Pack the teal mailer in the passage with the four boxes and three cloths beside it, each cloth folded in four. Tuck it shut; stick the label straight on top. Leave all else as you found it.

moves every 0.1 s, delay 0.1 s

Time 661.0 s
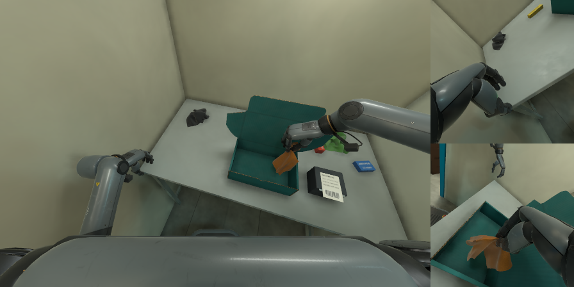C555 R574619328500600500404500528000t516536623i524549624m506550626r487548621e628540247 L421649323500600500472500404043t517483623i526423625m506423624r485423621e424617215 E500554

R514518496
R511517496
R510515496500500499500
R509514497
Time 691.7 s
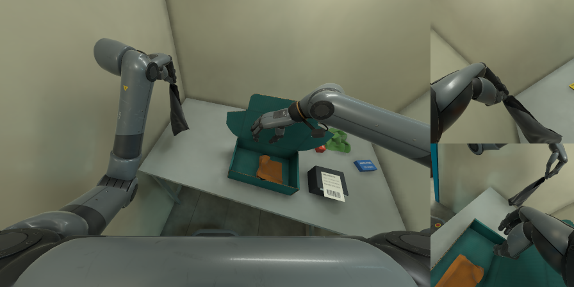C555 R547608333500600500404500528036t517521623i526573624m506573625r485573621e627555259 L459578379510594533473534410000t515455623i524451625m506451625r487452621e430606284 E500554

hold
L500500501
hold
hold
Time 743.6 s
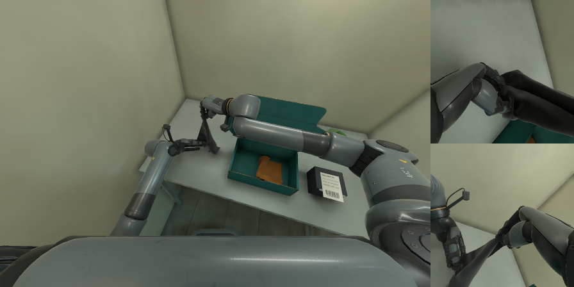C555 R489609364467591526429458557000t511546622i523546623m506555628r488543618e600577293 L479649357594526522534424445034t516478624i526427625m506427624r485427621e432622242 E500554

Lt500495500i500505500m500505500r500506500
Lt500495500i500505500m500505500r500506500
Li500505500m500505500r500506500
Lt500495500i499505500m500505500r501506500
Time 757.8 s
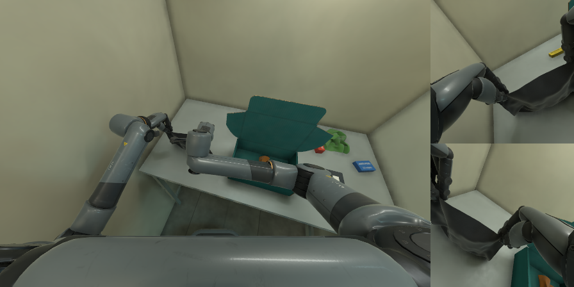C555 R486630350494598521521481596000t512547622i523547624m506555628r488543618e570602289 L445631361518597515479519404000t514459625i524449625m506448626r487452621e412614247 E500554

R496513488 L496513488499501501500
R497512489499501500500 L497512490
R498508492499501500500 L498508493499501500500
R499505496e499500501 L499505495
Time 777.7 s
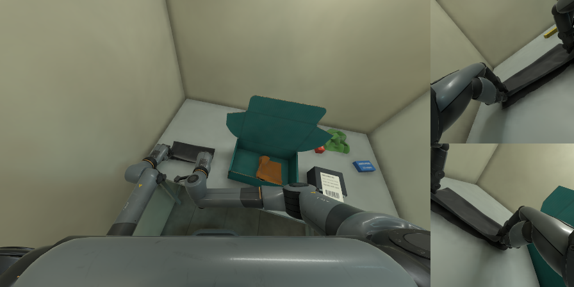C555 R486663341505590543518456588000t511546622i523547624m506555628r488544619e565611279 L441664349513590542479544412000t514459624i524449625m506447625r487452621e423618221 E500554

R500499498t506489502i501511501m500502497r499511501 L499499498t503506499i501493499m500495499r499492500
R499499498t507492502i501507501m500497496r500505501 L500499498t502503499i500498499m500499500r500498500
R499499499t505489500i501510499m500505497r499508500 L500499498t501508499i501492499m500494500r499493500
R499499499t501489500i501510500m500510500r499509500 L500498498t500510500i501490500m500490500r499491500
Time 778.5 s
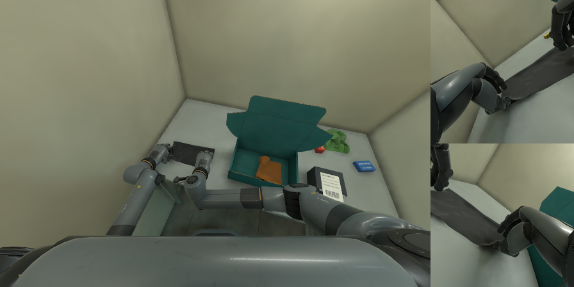C555 R486663339505590543518456588022t518527624i525566624m506566625r486566621e565612278 L441664348513590542479544412022t517473623i525434624m506433624r486435621e423618220 E500554

R499495497497500500500t499498500i500501500m500501500r500501500 L499496498498500501500t500501500i500499500m500499500
R498491495495501500500i500502500m500502500r500502500 L497491495495500502500t500502500i500498500m500498500r500498500
R498489494494501500500t500498500m500502500 L496489494494499503500
R497488493493500500500t500498500i500502500m500502500r500502500 L496488494494499503500t500502500i500498500m500498500r500498500
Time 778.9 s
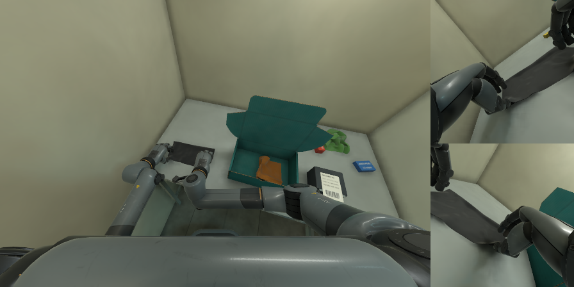C555 R485661338506592540519460590025t517526624i525568624m506568625r486568621e565612278 L440662347512591539479540411026t517474624i525432624m506432624r486432621e423618219 E500554

R498489493493500500500m500502500 L496488494495500503500
R498490494494501500500r500501500 L496489494495500503500i500499500
R499494496
R499498498499500499500 L499498499
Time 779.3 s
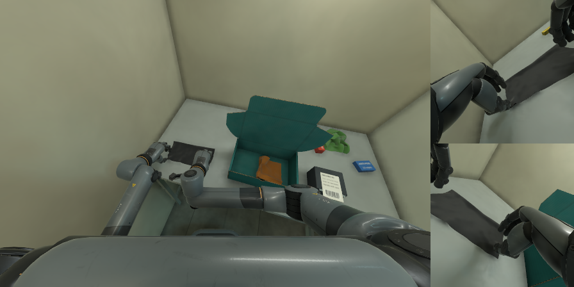C555 R484656335506595531519469593029t517524624i526570624m506570625r485570621e565612278 L438657344507595531478532408029t517476624i526430624m506430624r485430621e422617219 E500554

Le504502500
hold
hold
hold
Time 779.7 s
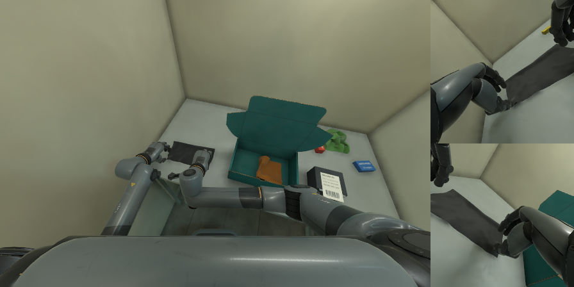C555 R484656334507595530519469593029t517524624i526570624m506570625r485570621e565612278 L438656344507595530478531408029t517476624i526430624m506430624r485430621e423617219 E500554

Rt500498500i500502501
Rt500491501i501511502m500506501r500495498
Rt500478501i502524502m500518502r502479485
Rt500470499i503527499m500529501r502473468
Rt500472497i502524497m500529499r501476455
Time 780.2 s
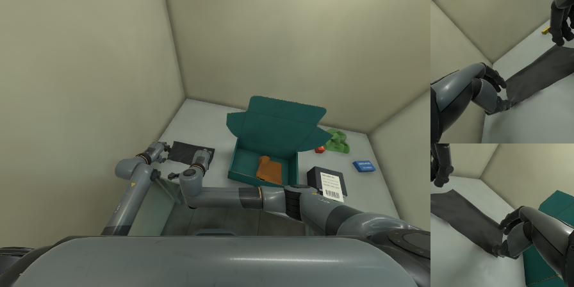C555 R484656335507595530519469593047t517515625i527581627m506577626r486562617e565612278 L438656344507595530478531408029t517476624i526430624m506430624r485430621e423617219 E500554

Ri501514497m500520498r500491464
Ri501507498r500497481
Rr500499494
Rr500500496
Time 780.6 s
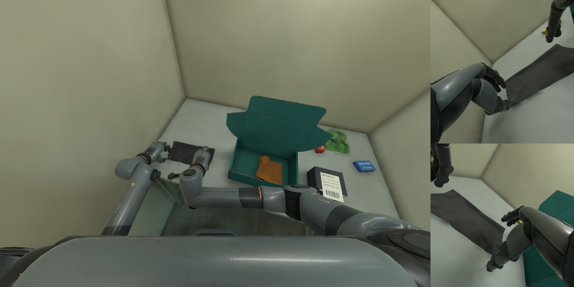C555 R484656335507595530519469593096t516488622i529605624m506606625r487540571e565612278 L438656344507595530478531408029t517476624i526430624m506430624r485430621e423617219 E500554

hold
hold
hold
R499499503498494500500t500503501i500499500m500497500 L496497496497500500500
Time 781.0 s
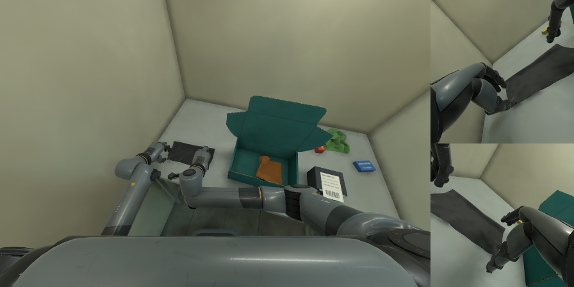C555 R484656335507595530519469593096t516487622i529603624m506607625r487540567e565612278 L438656344507595530478531408029t517476624i526430624m506430624r485430621e423617219 E500554

R497498506496488500500t500506502e514491510 L492495491495501501500
R496497507496485500500i500497500m500496500 L490494490495501501500
R496497507496484500500t500507501i500498499m500496500 L490494490495501501500
R496498506496484500500m500496500 L490494490495501502500
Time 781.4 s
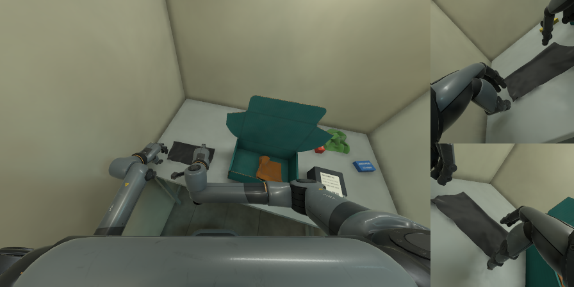C555 R482655337502596526502474596091t517493624i528597626m506603625r487540567e569609281 L435655340506597524477525406029t517476624i526430624m506430624r485430621e419616218 E500554

R496497506496485500500t500504500i500498499m500493500 L490494489495501502500
R496497507496485500500t500503500i500498499m500495500 L490494489495502501500
R496497507496485500500t500504500i500496500m500494500 L490494490495502501500
R496498507496485500500i500496500m500495500e512486512 L490494490495501501500
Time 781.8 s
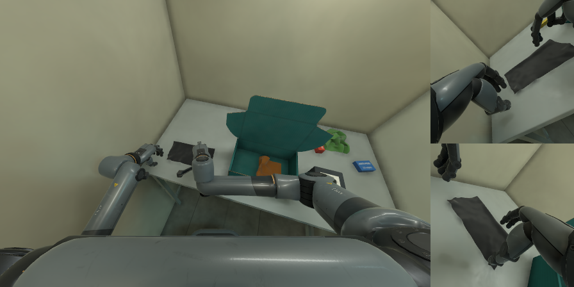C555 R480654339497598520479480596081t517498624i528595625m506597625r487540567e575605284 L430652335505598517474518405029t517476624i526430624m506430624r485430621e414613216 E500554

R496498507496484500500t500506500i500495500m500493500e511484513 L491494490495501501500
R496498507496484500500t500503500e509485511 L491495491495501502500
R495499507496485500500t500505500i500496500m500495500e506486511 L493495493496501502500
R495501508497485499500i500495500m500495500e504486512 L495496495497501501500
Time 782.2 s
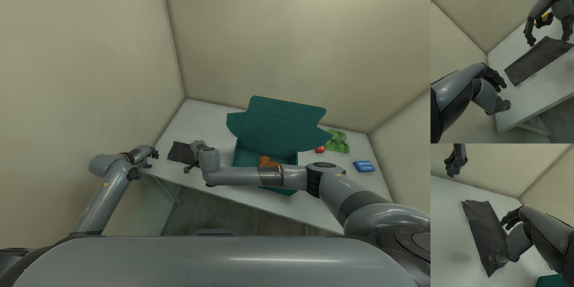C555 R478654342494599513457485589070t517503624i527590625m506589625r487540567e579599289 L426650331502599510472510404029t517476624i526430624m506430624r485430621e409610215 E500554

R494502507498485499500t500506500m500495500e501487512 L496498496
R493504507498486499500t500503500i500496500m500495500e498487512
R493505508498486498500t500503500i500495500m500495500
R493505508498485498500t500503500m500496500
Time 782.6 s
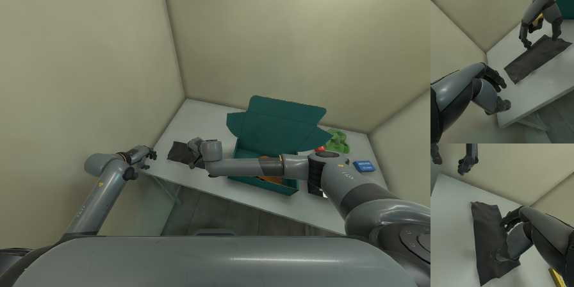C555 R476655345494599509438490578059t517508624i527584625m506584625r487540567e579593295 L425649329502600508472508404029t517476624i526430624m506430624r485430621e407609214 E500554

R493504508498485498500t500503500i500495500m500495500
R493504508498485499500t500503500i500496500m500497500
R492504508498485499500t500504500i500496500m500496500
R492505507498485498500i500497500 L500500500
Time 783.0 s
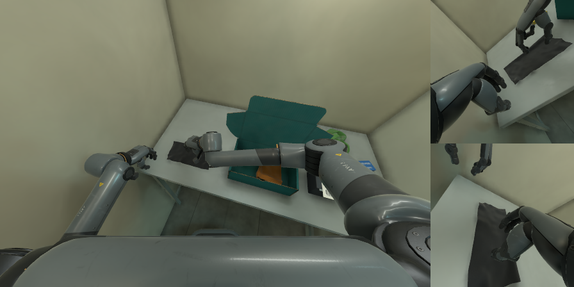C555 R473657348496600505422494562051t517511624i526579625m506579625r487540567e576586301 L425649329502600508472508404029t517476624i526430624m506430624r485430621e407609214 E500554

R492504507499485498500t500504500i500496500m500497500
R493504508498486498500t500504500
R493504508498486498500t500504500i500497500m500497500
R493503507498485499500t500505500i500498500e474468516
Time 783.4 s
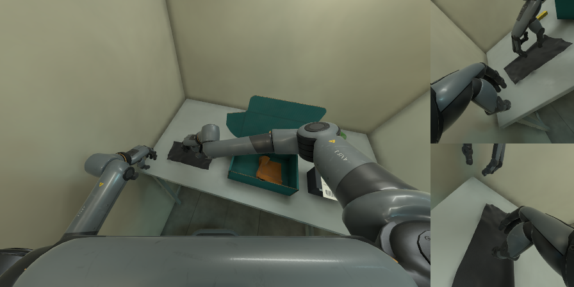C555 R469660351498600501410498544042t517516624i526575625m506575625r487540567e569577307 L425649329502600508472508404029t517476624i526430624m506430624r485430621e407609215 E500554

R494503505498486499500t500504499i500497499m500497499e472469513
R496501505499492499500t500512498i499493499m500493498r500500498e480481507
R497501502t500502500i500499500m500499500r500500499e491494502
Rt500499501i500502501m500502501r500500501
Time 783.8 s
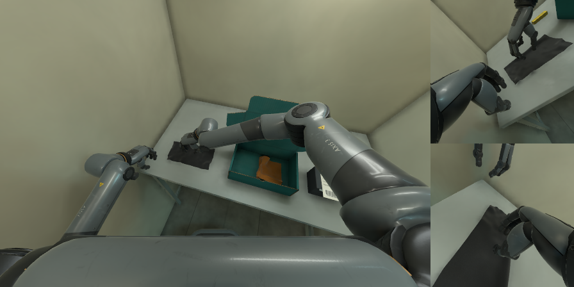C555 R467661353500600499404500529029t517524623i526570624m506570624r487540566e559566312 L425649329502600508472508404029t517476624i526430624m506430624r485430621e408608214 E500554

Rt500495501r500500501
Ri500502500
R500500500
hold
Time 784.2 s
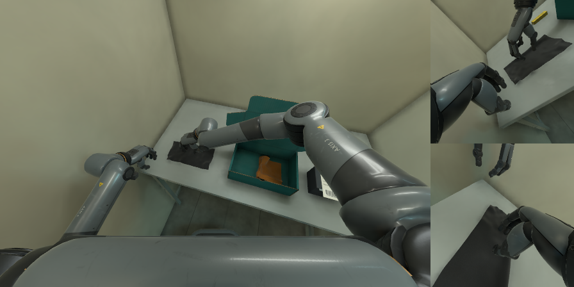C555 R467661353500600499404500529036t517521624i526573625m506573625r487540567e558566313 L425649329502600508472508404029t517476624i526430624m506430624r485430621e407609215 E500554

hold
R499510500
R499519500
R499517500
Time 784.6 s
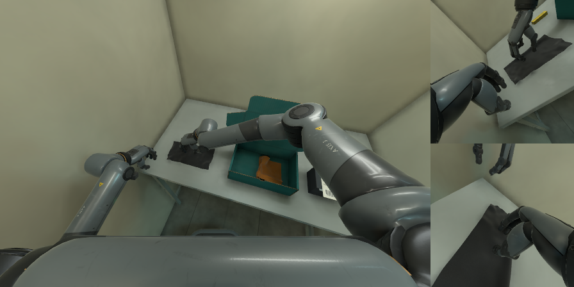C555 R467664354500600499404500529036t517520624i526573625m506573625r487540567e557567312 L425649329502600508472508404029t517476624i526430624m506430624r485430621e407609215 E500554

R499509501
R500504500
R501505499
Rt500501500
